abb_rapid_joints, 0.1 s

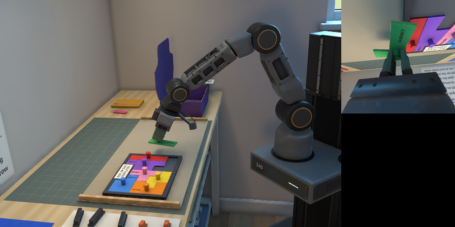R joints 23 18 106 -10 32 20, 522 -211 907, 34 -24 -91, 58 82 0, 16. Torso joints 387. Base. Camera 1067 900 1451, -45 -82 -35, -87 49 -6
MoveAbsJ [22.7,18.2,106.0,-9.8,31.9,19.9], vmax, fine, tool0;
g_MoveTo 15.7;
Set_torso [387.3];
Set_base [0.0,0.0,0.0];

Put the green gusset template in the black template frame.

MoveAbsJ [22.9,17.7,106.8,-2.6,30.8,5.3], vmax, fine, tool0;
g_MoveTo 0.0;
